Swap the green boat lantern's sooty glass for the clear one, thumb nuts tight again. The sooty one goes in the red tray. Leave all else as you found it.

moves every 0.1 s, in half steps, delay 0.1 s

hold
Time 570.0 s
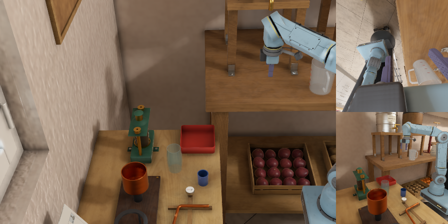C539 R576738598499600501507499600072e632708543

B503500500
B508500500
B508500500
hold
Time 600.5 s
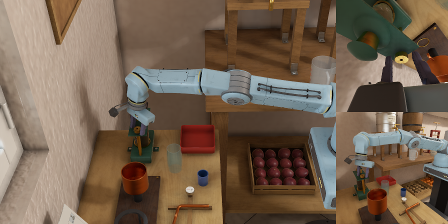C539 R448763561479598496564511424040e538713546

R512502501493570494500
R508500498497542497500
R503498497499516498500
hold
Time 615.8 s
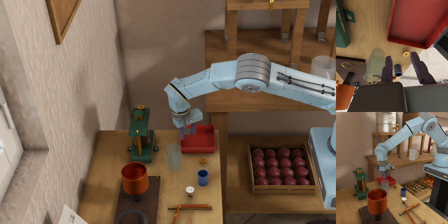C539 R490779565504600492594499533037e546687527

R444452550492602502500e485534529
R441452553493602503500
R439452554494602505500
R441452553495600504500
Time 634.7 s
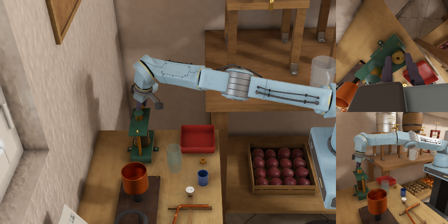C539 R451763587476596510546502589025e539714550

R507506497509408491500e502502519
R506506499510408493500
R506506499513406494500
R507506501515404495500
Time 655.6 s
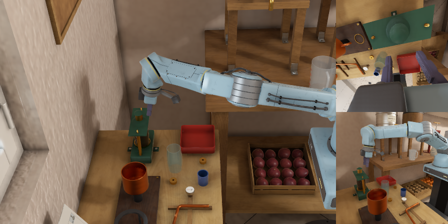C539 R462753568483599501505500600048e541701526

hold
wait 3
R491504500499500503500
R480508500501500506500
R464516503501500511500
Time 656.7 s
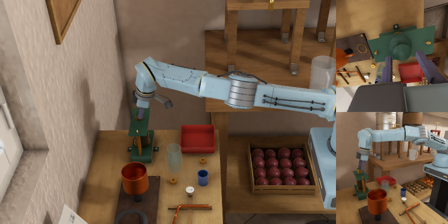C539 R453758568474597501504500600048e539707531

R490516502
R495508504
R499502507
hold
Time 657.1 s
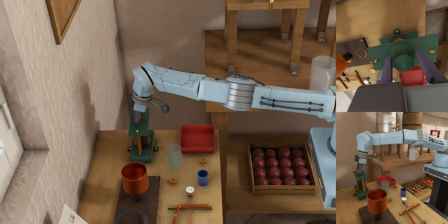C539 R450761568472596501504500600048e538711534

hold
R499500498500500500460
R500500500500500500460
R501500502500500500460
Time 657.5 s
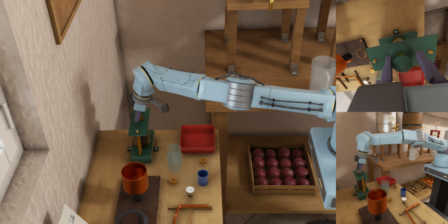C539 R450761569472596501504500600046e538711534

R500500500500500500464
R500500500
hold
hold
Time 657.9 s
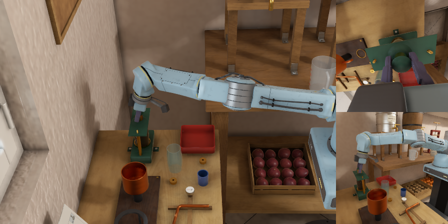C539 R450761569472596501504500600034e538711534

hold
R500490500
R500478500
R500470500
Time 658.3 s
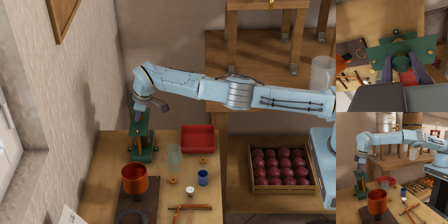C539 R450761569473596501504500600034e538711535

R502466499
R514468498e506478475
R532472494
R549478493
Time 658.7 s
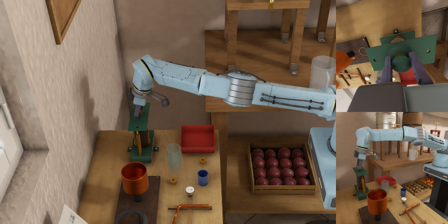C539 R451754569472596501504500600034e539707533

R562486500
R568514513
R565546523502502499500
R554578526e502510475
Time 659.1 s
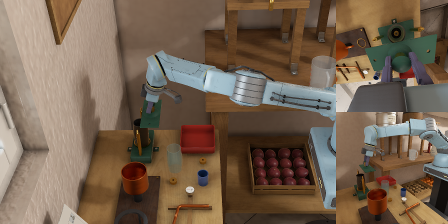C539 R464752569472596501504500600034e543696521

R538598520e492534486
R520610511e484550494
R509610505e482560499
R503598501e486556502
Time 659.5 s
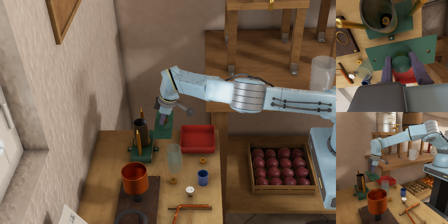C539 R472773574472596502505500600034e542702517

R503580501e488548503
R503556501
R500540500
R500524500
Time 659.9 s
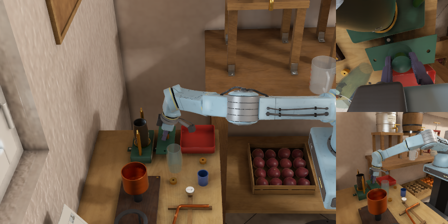C539 R472791574472596502505500600034e539713518

R500516500
R500514500
R500514500500500500512
R499508498
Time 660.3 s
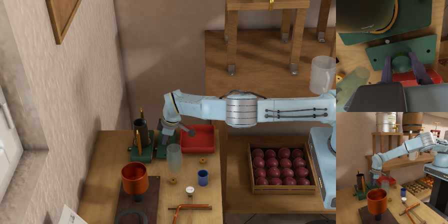C539 R472796574472596502505500600034e538716518

hold
hold
hold
hold
R500492496
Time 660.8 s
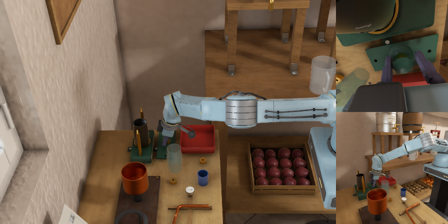C539 R472797574472596502505500600046e538716518

R500480491
R498456492
R496432495499498498500e508464494
R486412489499492494500e509460500
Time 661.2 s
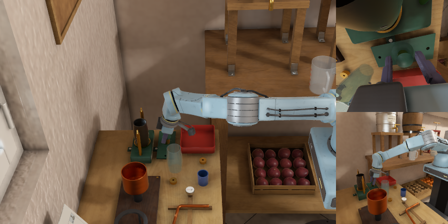C539 R472790572472596502505500600046e539713517

R477406478499488489521e508462507
R471414476499488489500e504472514
R475434479499490489500
R483458486500492491500
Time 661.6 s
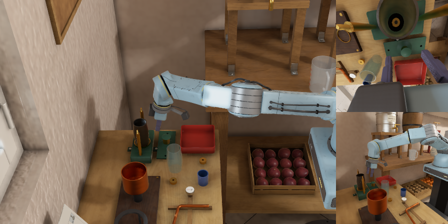C539 R467771568479598499497500600065e541705518

R489474490500494496500
R496488495
hold
hold
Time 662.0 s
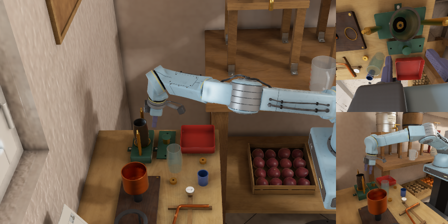C539 R465766566482598499494500600067e541704521

hold
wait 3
R488508499
R475516498
R457528498499500498500
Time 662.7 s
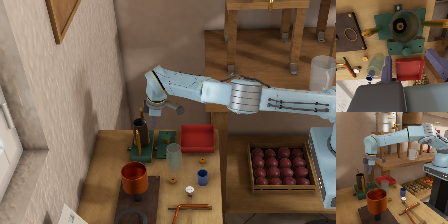C539 R464767566482598499494500600067e540704521

R447536495
R453538497
R463534497
R477526497
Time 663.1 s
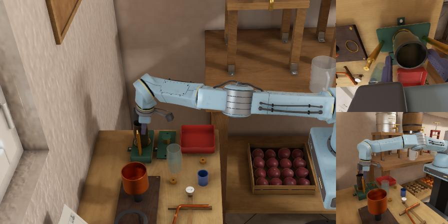C539 R454774565483599499494500600067e537716532

R487520500
R493510503
R497504508
hold
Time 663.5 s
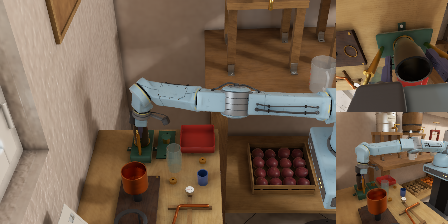C539 R451778566483599499494500600067e536722538

hold
R500498500500500500460
R501498502500500500460
R501500502500500500460
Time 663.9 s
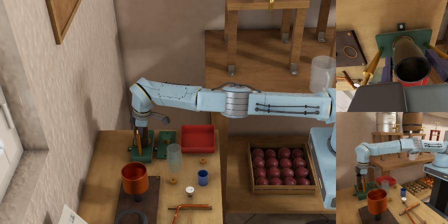C539 R451778566483599499494500600062e536723539

R500500500500500500460
R500500500500500500490
R500500500500500500490
R500500500500500500490
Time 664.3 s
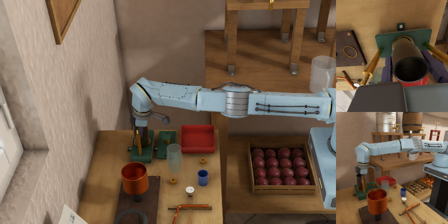C539 R451778566483599499494500600057e536722539

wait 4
R500490500
R500476500
R498460501
R500450500
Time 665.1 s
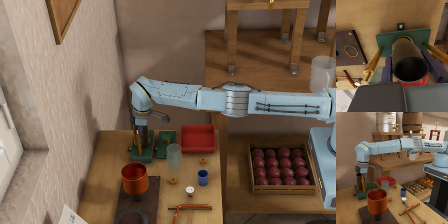C539 R451775566483599499494500600057e536721539

R503458501
R506470499
R518486496
R534494493e506464431
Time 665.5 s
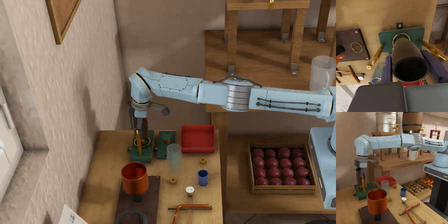C539 R452767566483599499494500600057e537716539

R549498493
R560502501
R569506506
R578510508
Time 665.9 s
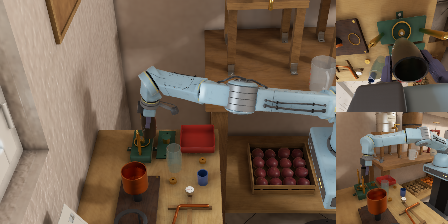C539 R461767566482598498494500600057e539707524

R591512516e523456450
R605516522e525456458
R611518526e524454471
R611518526e523454483
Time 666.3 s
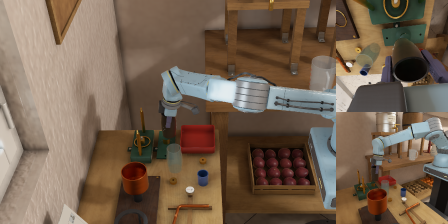C539 R481770569482598498494501600057e544696513

R596514522e518462492
R578512517e514472496
R550512512
R527510507
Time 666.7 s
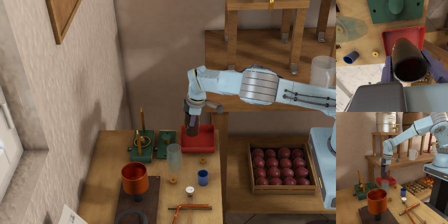C539 R502773573482598498494500600057e549688511

R511506504
R503500501502500499500
hold
hold
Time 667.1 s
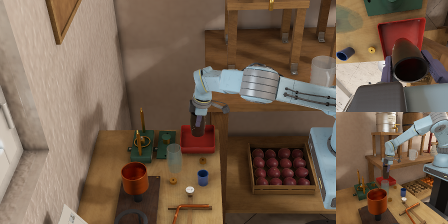C539 R505775574483599499494500600057e549687511

hold
R498510501
R501520502
R501532502
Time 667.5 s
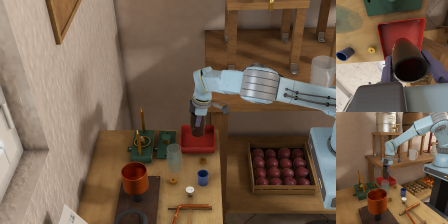C539 R505775574483599499494500600057e549688511

R501538502
R500534500
R500526500
R500518500
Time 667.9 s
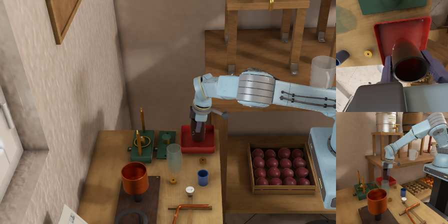C539 R505783575483599499494500600057e546692512

R500514500500500500510
R500508500
hold
hold
